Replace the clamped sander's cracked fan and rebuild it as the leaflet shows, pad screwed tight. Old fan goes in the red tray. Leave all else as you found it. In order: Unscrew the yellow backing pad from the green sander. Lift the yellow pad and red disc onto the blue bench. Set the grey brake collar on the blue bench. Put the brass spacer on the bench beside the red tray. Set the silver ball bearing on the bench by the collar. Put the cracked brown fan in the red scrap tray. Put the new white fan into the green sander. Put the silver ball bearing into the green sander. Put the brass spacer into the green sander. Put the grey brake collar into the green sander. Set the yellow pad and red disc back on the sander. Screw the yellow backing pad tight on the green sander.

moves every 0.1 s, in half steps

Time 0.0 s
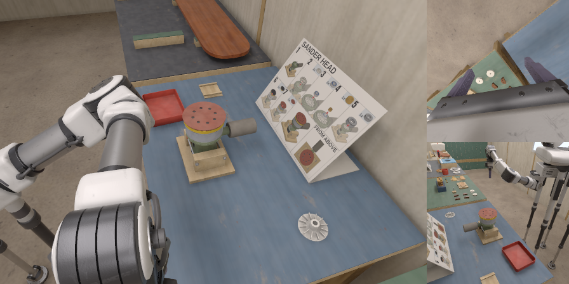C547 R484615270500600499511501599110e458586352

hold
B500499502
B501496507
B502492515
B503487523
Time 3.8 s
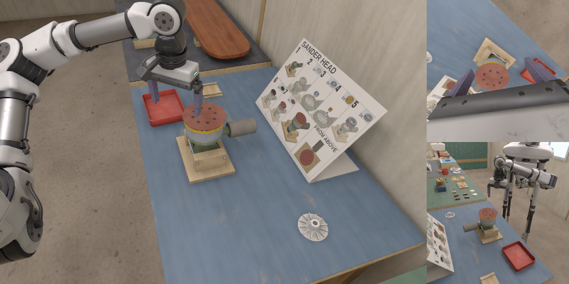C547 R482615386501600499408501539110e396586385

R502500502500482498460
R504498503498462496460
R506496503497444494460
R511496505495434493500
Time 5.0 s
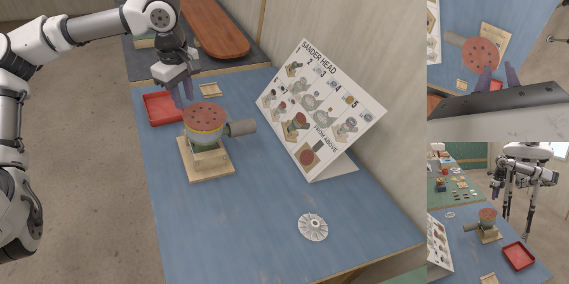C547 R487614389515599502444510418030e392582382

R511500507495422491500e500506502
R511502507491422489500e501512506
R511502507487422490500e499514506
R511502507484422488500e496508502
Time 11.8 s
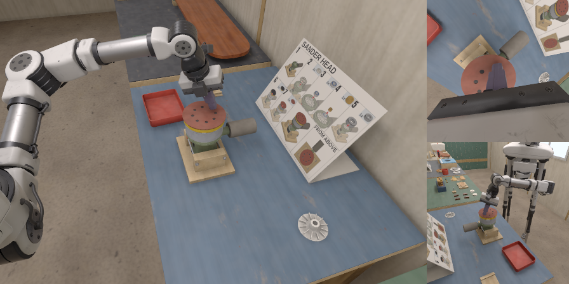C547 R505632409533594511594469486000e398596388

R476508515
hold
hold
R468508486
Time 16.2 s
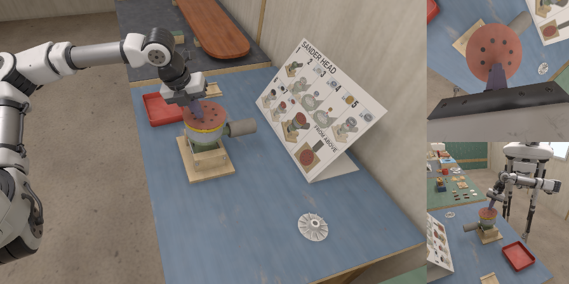C547 R497629396540591509591461486000e385596385

R482472502492504471500
R476478505492504467526
R473488509492504465500
R473496511491504463500
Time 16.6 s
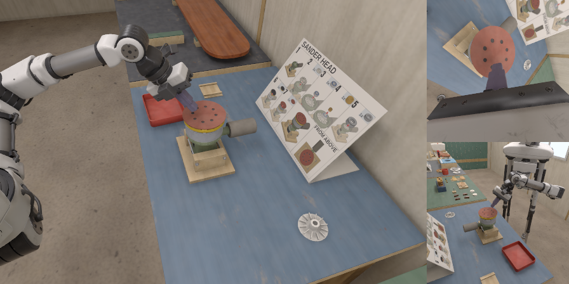C547 R492624397560580503579440486000e373609383

R471504514491504463500
R467506514491504463500
R466508514491506463500
R466508516491506463500
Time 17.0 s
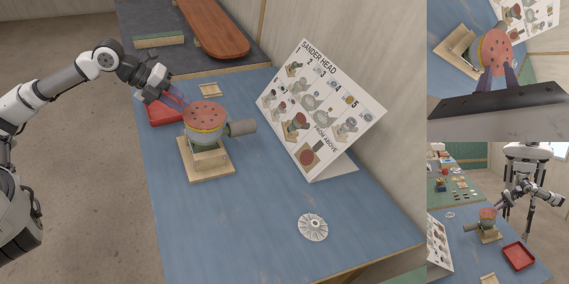C547 R485625400579561496560421489026e362630377

R470508516491504463500
R475508511491504463500
R481514508491504463500
R487520508492504465500
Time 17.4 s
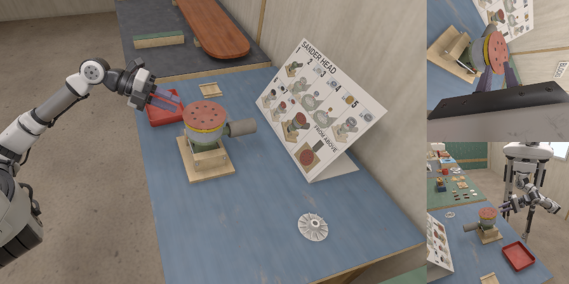C547 R480628403593537491536407493026e359652368

R495526505492504467500
R502528502492504469500
R508524499493504475500
R508518499496504482500
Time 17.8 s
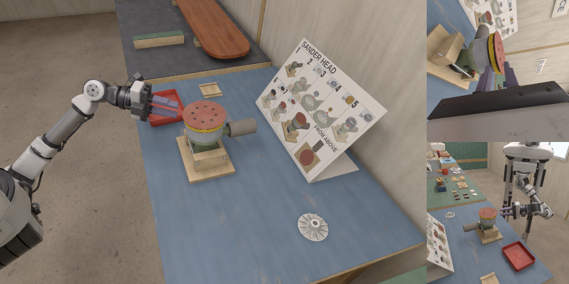C547 R480633404598515487514401498026e364671360

R504510500
R502504500500500498500
hold
hold
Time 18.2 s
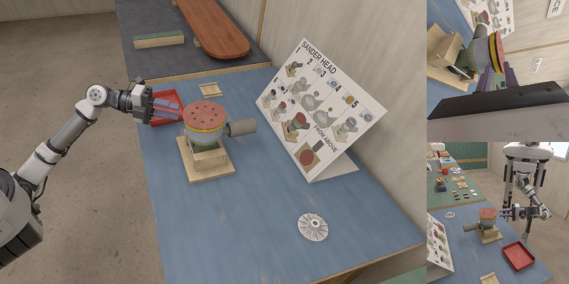C547 R480634404598511486511401498026e366673358

hold
R508502499
R518506498
R522506497
R520502500500500498500
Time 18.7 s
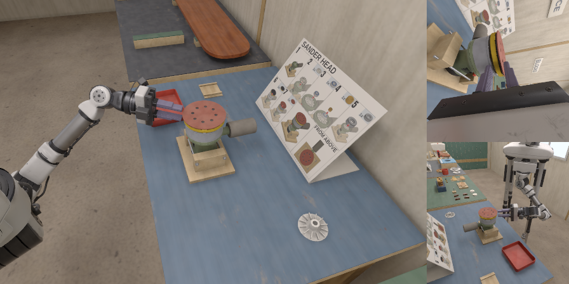C547 R483635403598511486511401498026e367673359

R518500498
R516500498
R510500499
hold
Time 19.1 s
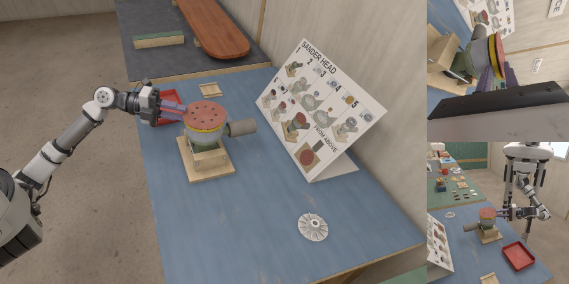C547 R486635403598510486510401498026e368673360

hold
R500500500
R494500501
R494496501
R496490500
R500490500
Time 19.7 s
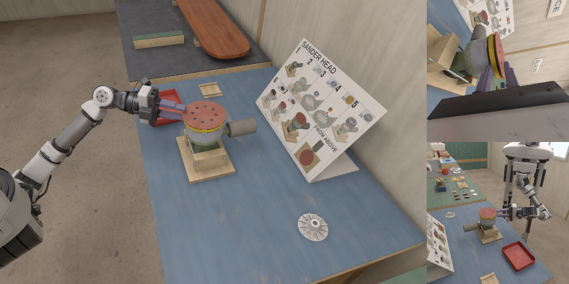C547 R485634403598510486510401498026e368673360

R500492500
R500494500
hold
hold
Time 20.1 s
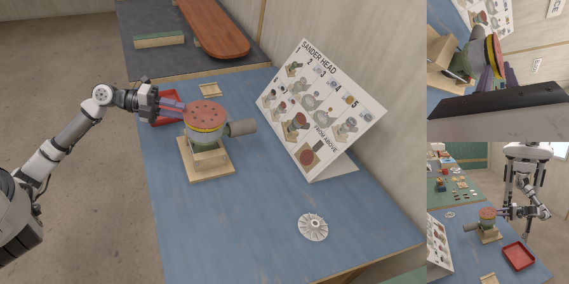C547 R485633403598510486510401498026e367672361

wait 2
R500498500
R502496500
R506496499
R510498499
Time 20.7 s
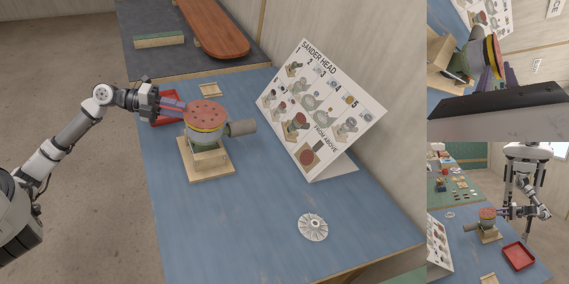C547 R486632403598510486510401498026e368672361

R514500498
R514502498
R510502499
hold
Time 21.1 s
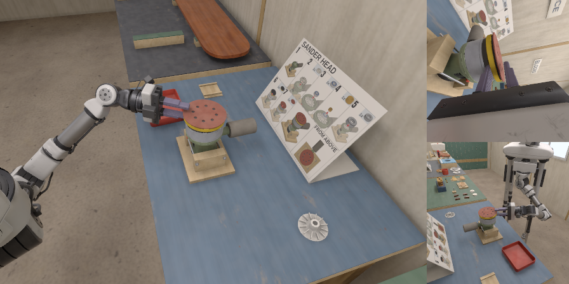C547 R488632403598510486510401498026e369672362

hold
R500500500500500500474
hold
hold
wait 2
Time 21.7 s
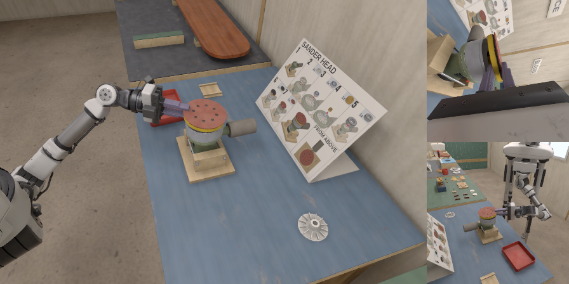C547 R488633403598510486510401498017e369672362

hold
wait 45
R500496500
R500494500
R500488498
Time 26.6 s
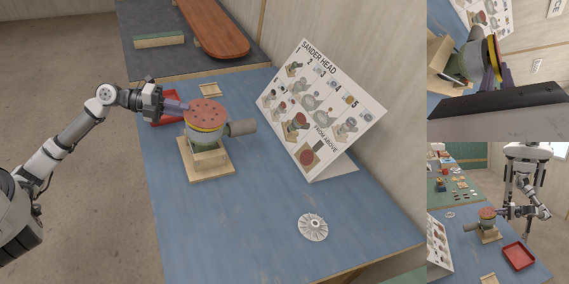C547 R488632403598511486510401498016e369671363

R500486498
R500488500
hold
hold
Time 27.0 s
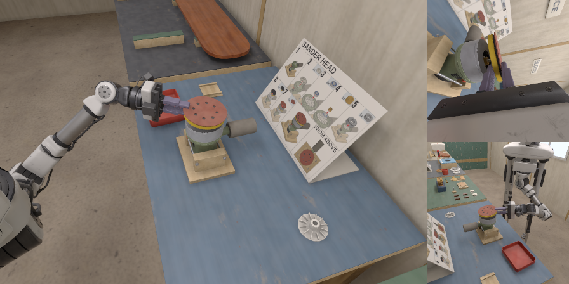C547 R488630403598511486510401498016e368670364

hold
hold
hold
hold
hold
hold
R500500500
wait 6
R485488496
R468478490
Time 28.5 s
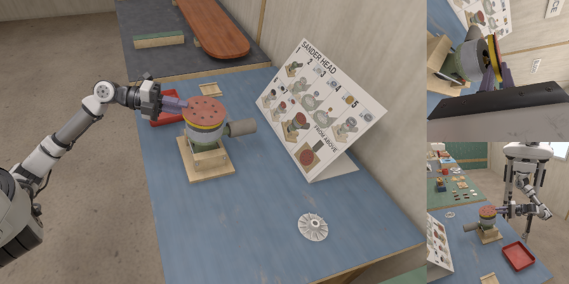C547 R486629402598510486510401498016e368670363

R441478481
R422488471498500498500
R405496469498500496500e466534436
R399500466e471540429
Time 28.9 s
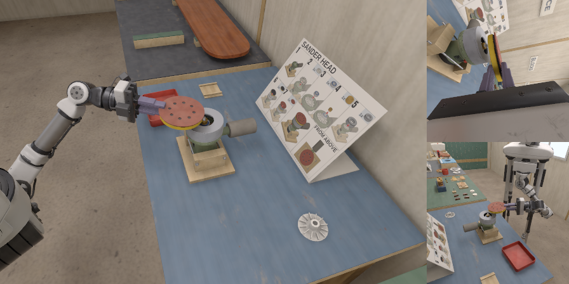C547 R469626397599509486509400499016e360673354

R399506466500502496500e474538425
R405518467500502496500
R424542475500502496500
R445568483500500496500
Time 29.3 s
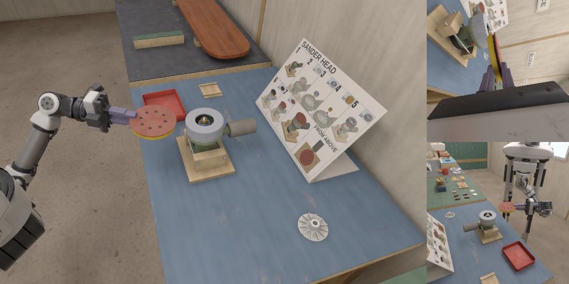C547 R451632391599506486506400499016e357681338

R468590490
R485602494500502496500
R492606497
R494606499500500498500
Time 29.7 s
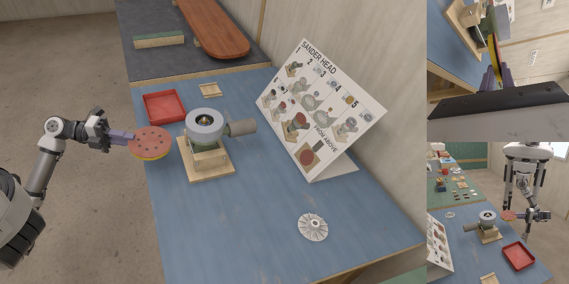C547 R447654390599504486504400500016e365694324

R494602499500500498500
R494594499
R496576499500500498500
R496556499
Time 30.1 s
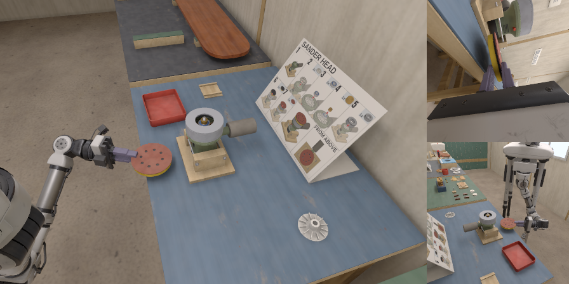C547 R447672389599501486501400500016e375701314

R498536500
R498526500e511506495
R500522500e514506496
R500520500
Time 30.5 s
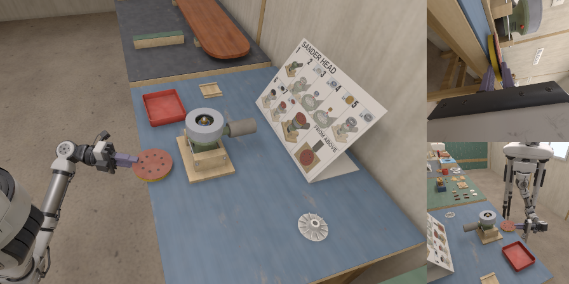C547 R446677389599501486501400500016e378703312

R500512500
hold
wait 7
R500504500
R500502500500502502516
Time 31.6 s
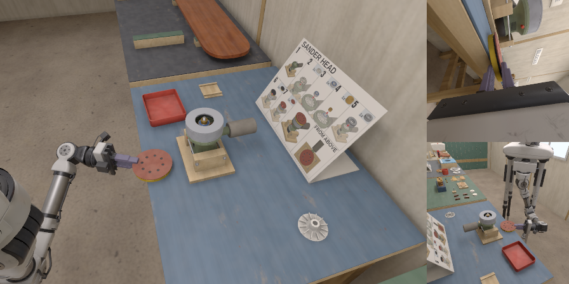C547 R446678389599501486500400500016e379703311

hold
hold
hold
hold
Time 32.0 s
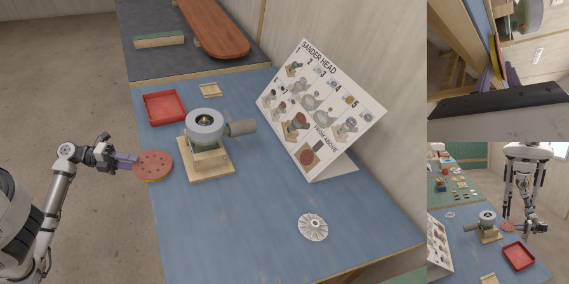C547 R446678389599501485501400500032e379703312

hold
R496498500
R480498502
R462498505
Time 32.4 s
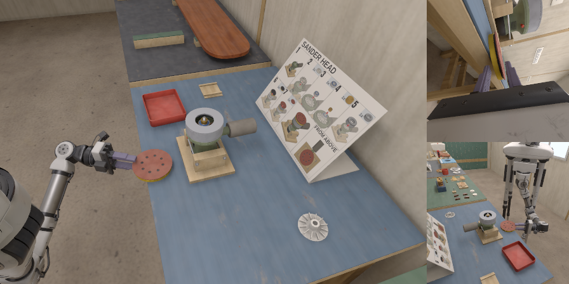C547 R444678390599501485501400500032e378703312

R456492505500498504500
R460482505501500506500
R474462503502500516500
R488444501503500526500
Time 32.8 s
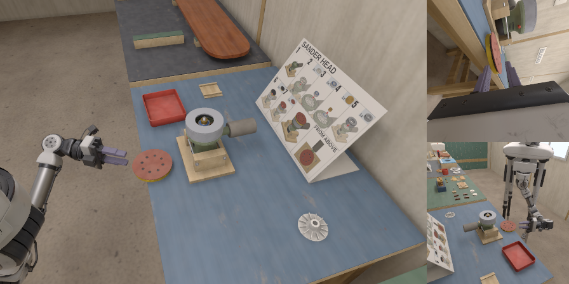C547 R437672391598510486510400499032e370699314

R502424500504500532500
R510416501504500536500
R520418501504500536500
R529428502504500536505
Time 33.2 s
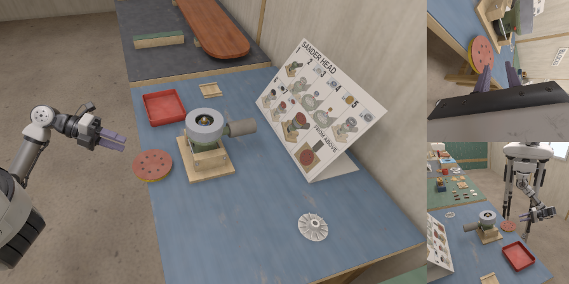C547 R439656391593535486535406495032e353684327

R535442504504498536500
R539450505506498535500
R545452504506500535500
R551450506505500538500
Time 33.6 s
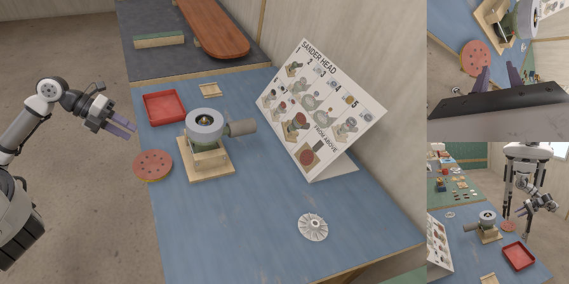C547 R448645392580559488559420491037e345662345

R555448505505500538500
R555448507505500538500
R553448507506500535500
R553450507506498535500
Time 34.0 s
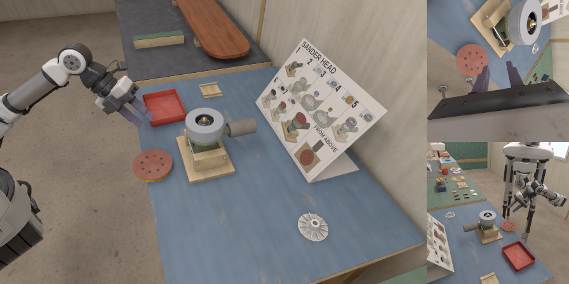C547 R460633393561579491578439488037e350634366

R551456508506498535500
R548466510505500538500
R554478513505500538500
R563486518507500537500
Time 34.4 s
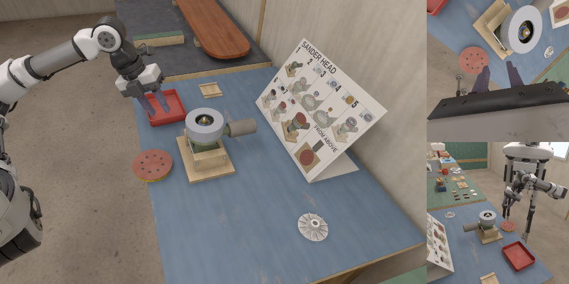C547 R471627395537593494592463487037e365610379

R565498522507500537500e610424543
R563508524507500537500
R560516525506500535500
R553516522506500532500
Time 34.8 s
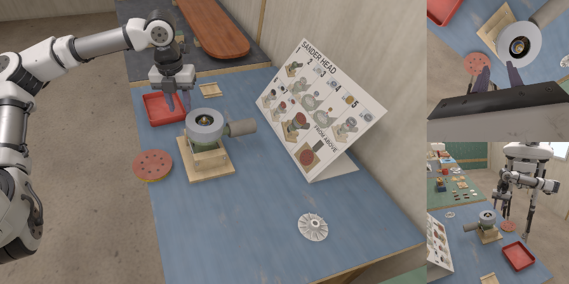C547 R484629400511599498598489485037e389595386

R540514517505500526500
R528508513502500518500
R515504508
hold
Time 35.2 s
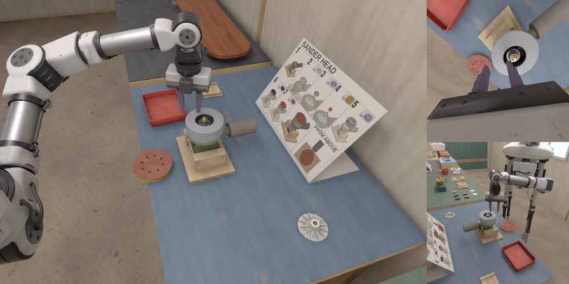C547 R489630402500600499599500485037e402591387

R500500500502500500500
hold
R500500500
hold
hold
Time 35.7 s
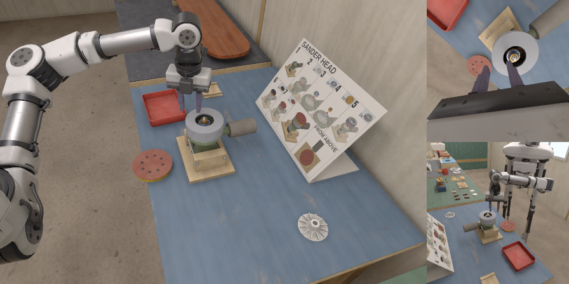C547 R489630402500600500599500485037e402591387

R500514500
R500528500
R500536500
R500534500
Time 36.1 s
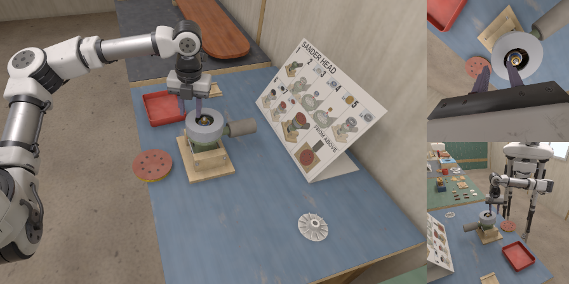C547 R489636402500600500599500485037e401593388

R500532500
R500526500
R500516500
hold
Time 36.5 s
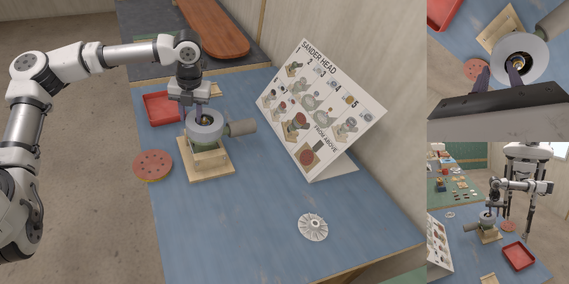C547 R489640402500600500599500485037e401596389

hold
R502500500500500500463
hold
R500500500
hold
